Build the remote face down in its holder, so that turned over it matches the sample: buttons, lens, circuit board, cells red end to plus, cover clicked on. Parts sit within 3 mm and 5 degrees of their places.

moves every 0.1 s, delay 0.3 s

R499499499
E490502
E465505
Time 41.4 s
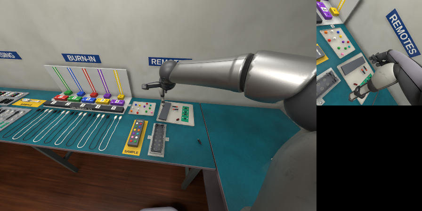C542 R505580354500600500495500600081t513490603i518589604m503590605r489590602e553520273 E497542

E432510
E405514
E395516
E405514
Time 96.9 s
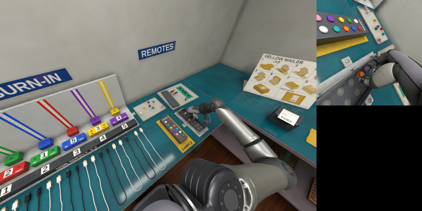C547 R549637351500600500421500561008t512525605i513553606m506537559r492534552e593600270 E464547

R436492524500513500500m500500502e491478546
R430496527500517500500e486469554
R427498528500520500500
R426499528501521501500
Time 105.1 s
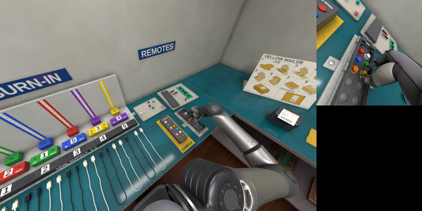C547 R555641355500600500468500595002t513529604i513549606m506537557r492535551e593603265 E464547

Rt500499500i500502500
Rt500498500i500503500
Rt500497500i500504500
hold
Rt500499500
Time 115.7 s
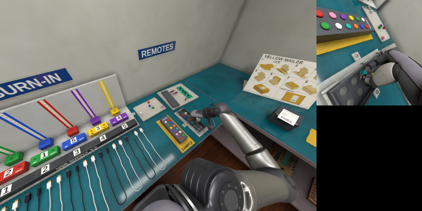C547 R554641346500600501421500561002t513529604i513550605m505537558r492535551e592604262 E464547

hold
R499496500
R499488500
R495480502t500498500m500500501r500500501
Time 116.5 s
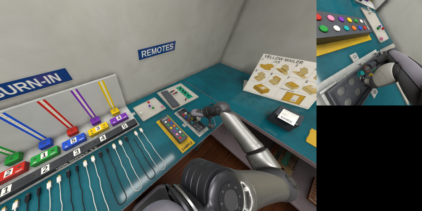C547 R553637346500600500421500561006t512526604i513552605m505537558r492535552e593603264 E464547

R438494534500515500500
R433497536500519500500m500501501
R431499537500521500500
R430499538501521501500m500500501
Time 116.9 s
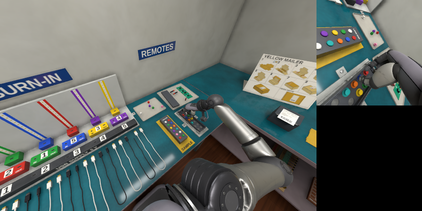C547 R540631354500600500425500566007t512525604i513553605m505536561r492534555e592597277 E464547

R431500538501521501500
R432499538501521500500
R432499537501522500500
R435501536501519500500
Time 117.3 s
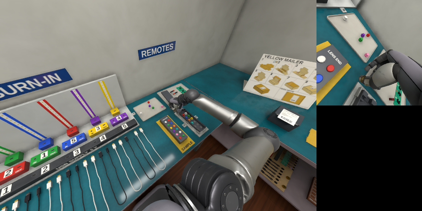C547 R517631366500600499443501582007t512526604i513554605m505537562r492534555e584581300 E464547

R439504532501514501500
R450509526501508501500
R464515517
R479515510
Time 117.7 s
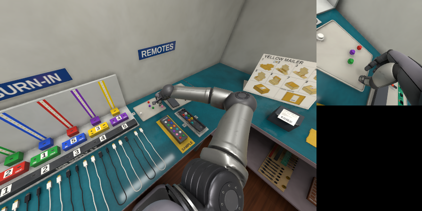C547 R495631379501600500463501593007t512525604i513554605m505536562r492534555e560563318 E464547

R490510504
hold
hold
hold
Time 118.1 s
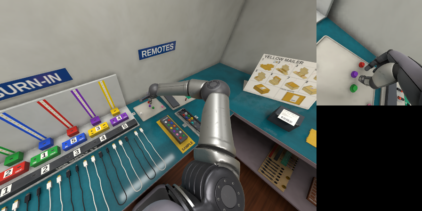C547 R484635385500600500468500595007t512525604i513554605m505536562r492534555e548562323 E464547

hold
hold
hold
R501498498
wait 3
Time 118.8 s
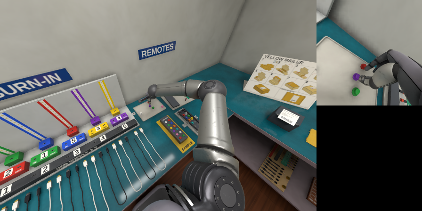C547 R483636385500600500468500595007t512525604i513554605m505536562r492534555e548562323 E464547

hold
R500507499t500498500i500502500
R500514499
R500519498
R499518498
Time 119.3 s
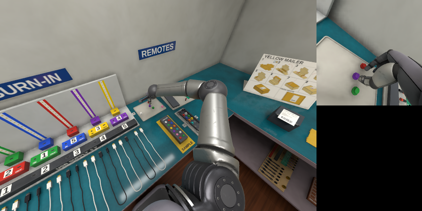C547 R484636385500600500468500595007t512525604i513554605m505536562r492534555e548562323 E464547

R500512498
hold
R500501499
hold
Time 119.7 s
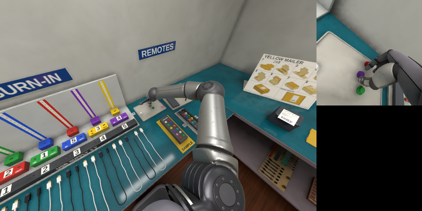C547 R484642385500600500468500595010t512524604i513555605m505536563r492534555e546564324 E464547

hold
Rt501504500i500497500
Rt500505500i500496500
Rt500505500i500496500
Rt500504500i500496500
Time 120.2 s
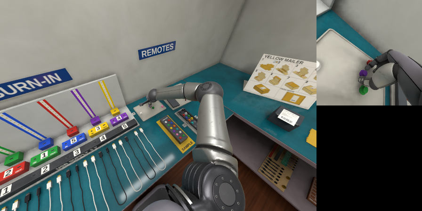C547 R484643385500600500468500595010t512524604i513555605m505536563r492534555e546564324 E464547

Rt500501500i500499500
Rt501503499i501496499m500500498r500500499
R500497499m500500497r500500498
R502485498t501505499i501495499
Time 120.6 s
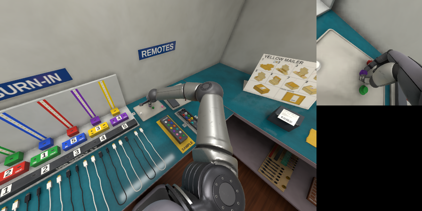C547 R484643385500600500468500595004t512528605i513552606m505536563r492534555e546564324 E464547

R508472496m500500497r500500498
R524465488t500504499
R542467479r500501498e556503477
R559478471m500500499
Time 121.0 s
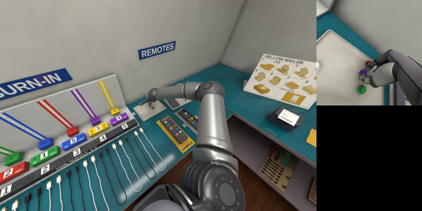C547 R485639384500600500468500595002t513529604i514550605m505537559r492534553e548563323 E464547

R568488466
R571496463
R571500462
R572501462
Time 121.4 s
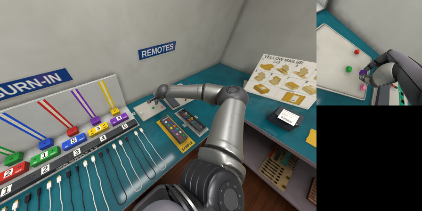C547 R502630377500600501468499595002t513529604i514550605m505537558r492535551e570567313 E464547

R573501463
R575500463
R575500463
R571502466
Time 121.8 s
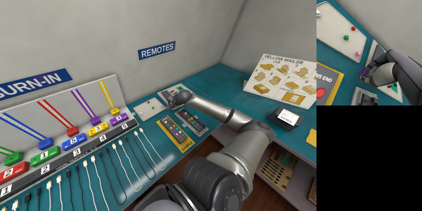C547 R526630364499600501468499595002t513529604i514550605m505537558r492535551e588592290 E464547

R564505469
R549511477
R533515484
R517512492
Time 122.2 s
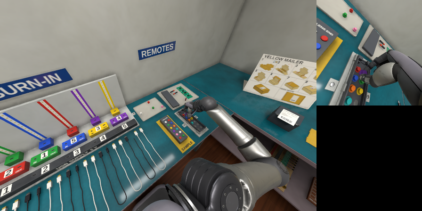C547 R550631353499600501468499595002t513529604i514550605m505537558r492535551e592604266 E464547

R507507496
hold
hold
hold
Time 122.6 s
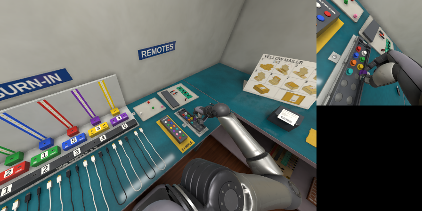C547 R559635349500600501468499595002t513529604i514550605m505537558r492535551e592605258 E464547

hold
hold
R498500501
hold
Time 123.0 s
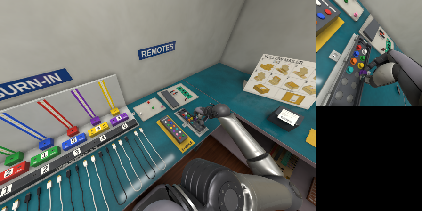C547 R559635349500600500468500595002t513529604i514550605m505537558r492535551e592605258 E464547

R498500501
hold
hold
R499506501
R499512501
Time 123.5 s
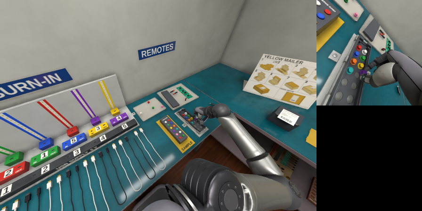C547 R559636349500600500468500595002t513529604i514550605m505537558r492535551e592605258 E464547

R499515501e502495500
R499513500e504491499
R499508500e503493500
R499504500
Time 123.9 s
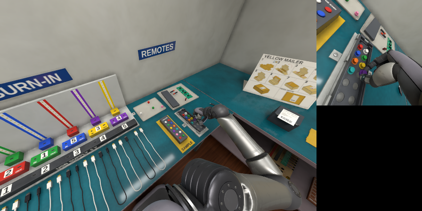C547 R559639349500600500468500595002t513529604i514550605m505537558r492535551e592605258 E464547

R499501500
hold
hold
Rt500502499i500498499
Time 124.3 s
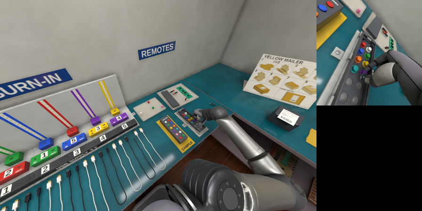C547 R559641349500600500468500595002t513529604i514550605m505537558r492535551e593603258 E464547

Rt501500500i500499500
Rt500499500i500502500
Rt500497500i500503500
hold
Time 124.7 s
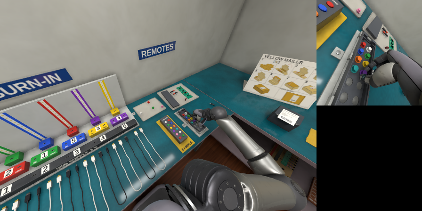C547 R559641349500600500468500595003t513528604i513550605m505537558r492535551e593603258 E464547

hold
R499495500m500500501
R499488500
R494479502m500500502r500500501
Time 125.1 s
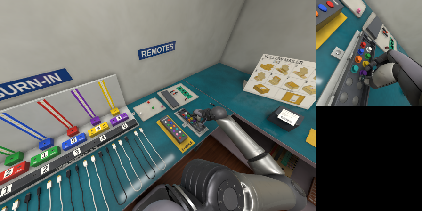C547 R559641349500600500468500595006t513526604i514553605m505537558r492535551e593603258 E464547

R485473503499500500500i499500500m500500502r500499503
R468474506499498500500
R448482510500494500500m500500502r500500503e500489537
R431490513500490500500r500500502e497487549
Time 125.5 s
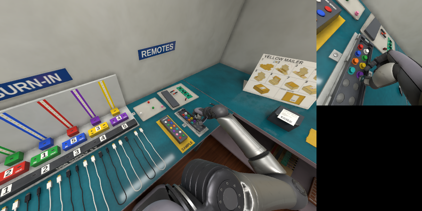C547 R557635350500600500468500595007t513526604i513553605m506537559r492534552e593602260 E464547

R421496515500485500500m500500502e493482558
R417498515500482500500
R416499515500480500500
R415499515500480500500
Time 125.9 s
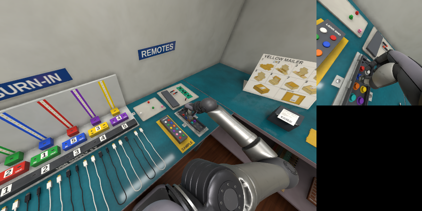C547 R537631354500600500458500591007t513526604i513553605m506536561r492534555e593597275 E464547

R415500516500480500500
R415500516500480500500
R416500516500480501500
R419501515500482501500
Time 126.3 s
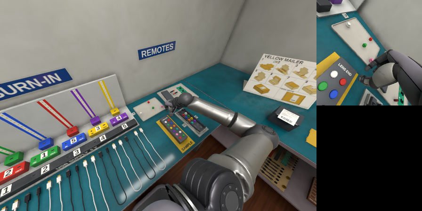C547 R508631359501600499438501579007t513526604i513553605m506536562r492534555e584582299 E464547

R423503514501486501500
R435508511501491501500e439483529
R452515507
R471516504
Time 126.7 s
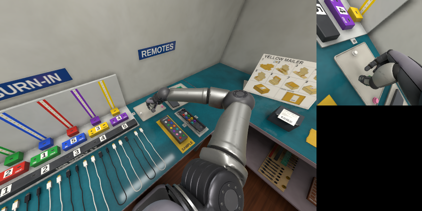C547 R481631364501600499423501564007t513526604i513553605m506536562r492534555e562563318 E464547

R487511501500499501500
R495504500
hold
hold
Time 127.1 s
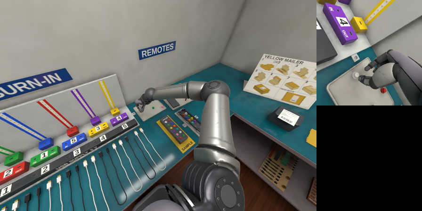C547 R469636366501600499421501561007t513526604i513553605m506536562r492534555e549562323 E464547

hold
hold
hold
R501499499
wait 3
R501506498t500497500i500502500
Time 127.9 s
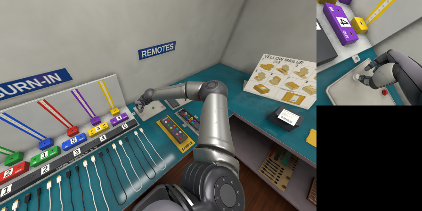C547 R469636367500600499420501561007t513526604i513553605m506536562r492534555e549562323 E464547

R502513498501500500500
R502518497t500498500i500502500
R501517498
R500512498
hold
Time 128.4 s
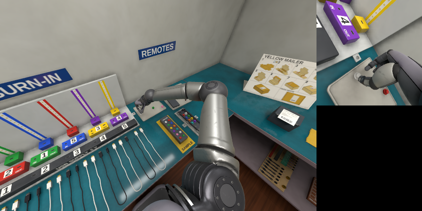C547 R469639366500600500420500561010t513523604i513555605m506537562r492534555e549563323 E464547

hold
hold
hold
Rt500505500i500495500
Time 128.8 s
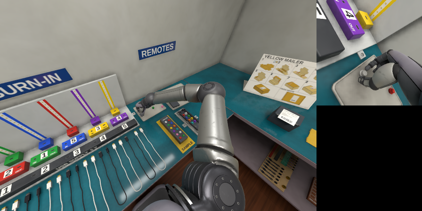C547 R470643366500600500420500561010t513523604i513555605m506537562r492534555e548564324 E464547

hold
Ri501495500
Rt500504500i501494500
Rt500502499i500497499
Rt500503499i500496498m500500498r500500498
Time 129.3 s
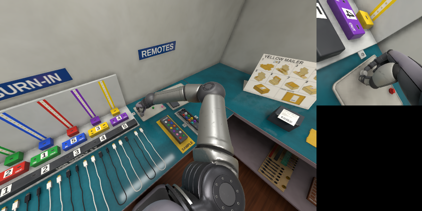C547 R470643366500600500420500561005t513527604i513551606m506537562r492534555e548564324 E464547

R501493499t501505499i501495498m500500497
R503480498i501495499r500500497
R514468495t500505499m500500497
R531464490
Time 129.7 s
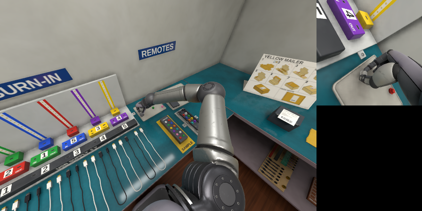C547 R470643366500600500420500561003t513528604i513549605m506537561r492534554e548564324 E464547

R550471485r500501499e560510473
R563482480
R571493477
R573498475
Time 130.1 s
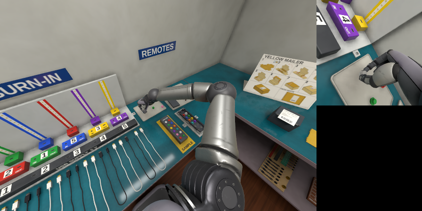C547 R479632364500600501421500561002t512528604i514549605m506537558r492534552e561563318 E464547

R573500475e556566436
R574500475e543565431
R576500476e531557429
R577500477e521547430
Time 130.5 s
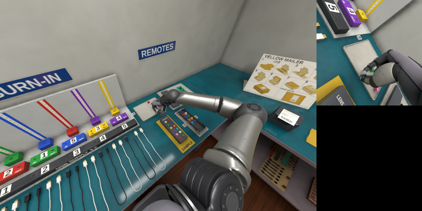C547 R503630356499600501420499561002t512528604i514549606m506537558r492535552e583580301 E464547

R577500477e513537433
R576501477e507528439
R573502478
R568504479
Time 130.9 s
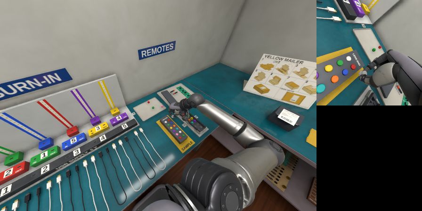C547 R528630349499600501420499560002t512528604i514549606m506537558r492535552e592598277 E464547

R556508483
R540513488
R524514493
hold
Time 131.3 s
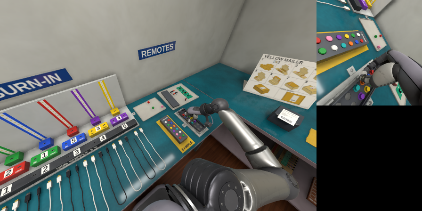C547 R552632342499600501420499560002t512528604i514549606m506537558r492535552e593604260 E464547

Rt501505499r500500499
hold
hold
hold
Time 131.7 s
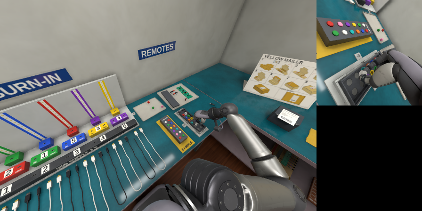C547 R558635340500600500420500560002t512528604i514549606m506537558r492535551e592604256 E464547

hold
hold
R498500501e498504501
hold
hold
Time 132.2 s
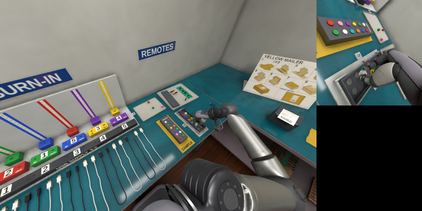C547 R558635340500600500420500561002t513528605i514549606m506537558r492535551e592604257 E464547

hold
hold
R498506500
R498512501
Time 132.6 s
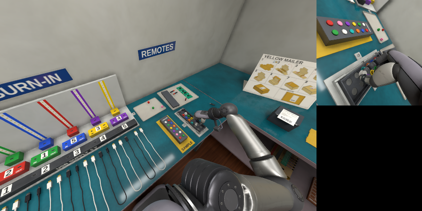C547 R558636340500600500420500561002t513528605i514549606m506537558r492535551e592605257 E464547

R498515501
R499513500e502497499
R499509500
hold
hold
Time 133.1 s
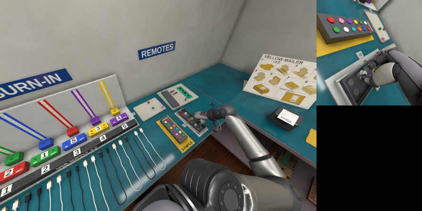C547 R557640340500600500420500560002t513528605i514549606m506537558r492535551e592606256 E464547

hold
Rt501504499i500497499
Rt500501500i500499500
Rt500499500i500501500
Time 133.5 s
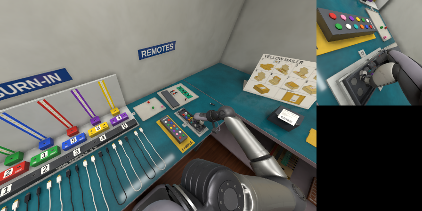C547 R557641340500600500420500561002t513528605i514549606m506537558r492535551e592604256 E464547

Rt500498500i500502500
Rt500497500i500504500
hold
Rt500498500
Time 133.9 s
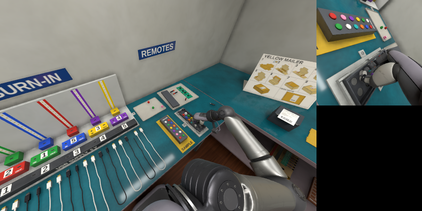C547 R557641340500600500420500561004t513527605i513550606m506537558r492535551e592604256 E464547

hold
R499498500
R499492500i499502500
R498484501
R492476506m500500501r500500501
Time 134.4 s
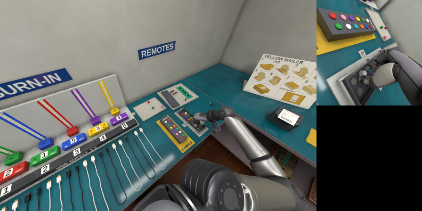C547 R557641340500600500420500561008t513524605i513553606m506537558r492535551e592604256 E464547

R483472512500501500500t500501500i500499500m500500502r500499503
R470477524500505500500i500499500r500499504
R458485535500511500500m500500502e500487543
R450493542500517500500r500500502e497485550
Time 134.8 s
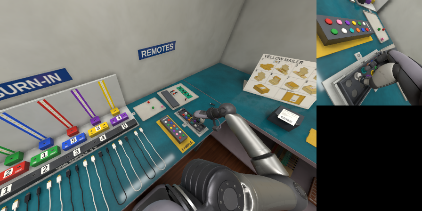C547 R555634342500600500421500561008t513524605i513554606m506537559r492534552e593602260 E464547

R447497545500521500500m499500502e493480555
R446499545500523500500
R445499545501524500500m500500502
R445499545501525500500m500500501
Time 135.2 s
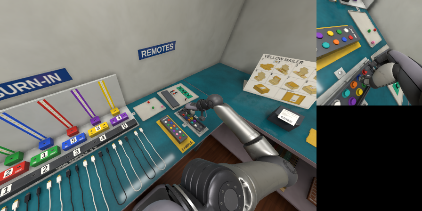C547 R540631355500600499432501573007t513525605i513553606m506537561r492534555e593597275 E464547

R446500545501524501500
R448502544501520501500
R451505541501516500500
R461511532
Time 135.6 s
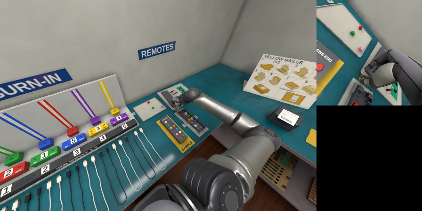C547 R522631370500600499455501589007t513525605i513553606m505536562r492534555e586583297 E464547

R472516522
R485514511
R494508504
hold
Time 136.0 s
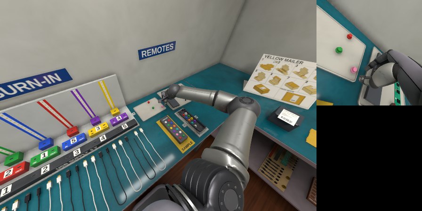C547 R509634382500600499468501595007t513525605i513553606m505536562r492534555e571569313 E464547

hold
hold
hold
hold
